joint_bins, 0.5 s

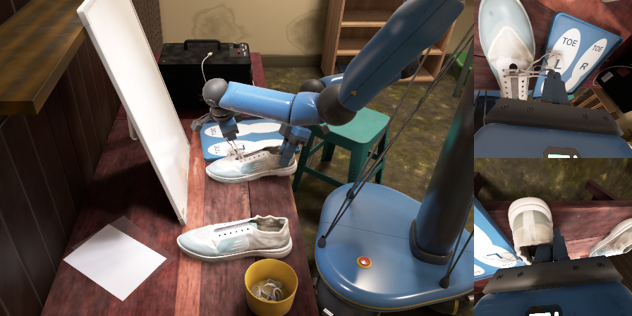R joints -39 -5 95 9 -64 3, 384 72 57, 24 38 -89, -58 79 18, 9. L joints -7 22 68 27 -89 -141, 555 52 103, -5 -45 -89, 53 -77 36, 1. Torso joints 497. Base. Camera 239 1090 825, 22 -77 -60, -96 -28 1

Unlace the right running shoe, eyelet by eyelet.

128 128 128 128 128 128 0 127 131 117 128 135 125 51 128 128 128 128
